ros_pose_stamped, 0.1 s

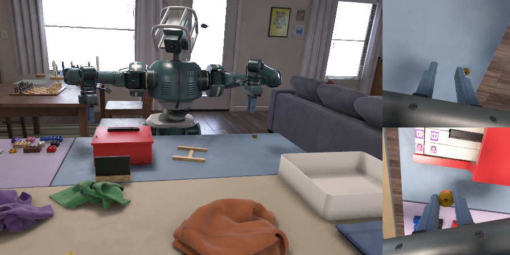R 271 -421 127, 0 0 -100, 93 37 0, 23. L 310 331 180, 1 0 -100, -100 -1 -1, 30. Base. Camera 1605 -227 507, -93 19 -30, 19 98 4
right_pose: {position: {x: 0.2706, y: -0.4207, z: 0.1271}, orientation: {x: -0.562, y: -0.827, z: 0.001, w: 0.002}}
right_gripper: {position: 0.0233}
left_pose: {position: {x: 0.3102, y: 0.3314, z: 0.1799}, orientation: {x: -0.712, y: 0.702, z: -0.004, w: 0.004}}
left_gripper: {position: 0.0297}
base: {forward: 0.0000, left: 0.0000, turn_left: 0.000}

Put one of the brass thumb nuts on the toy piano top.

right_pose: {position: {x: 0.3305, y: -0.4061, z: 0.1441}, orientation: {x: -0.473, y: -0.881, z: 0.001, w: 0.002}}
right_gripper: {position: 0.0000}
left_pose: {position: {x: 0.3102, y: 0.3316, z: 0.1800}, orientation: {x: -0.712, y: 0.702, z: -0.004, w: 0.003}}
base: {forward: 0.0001, left: 0.0000, turn_left: 0.000}
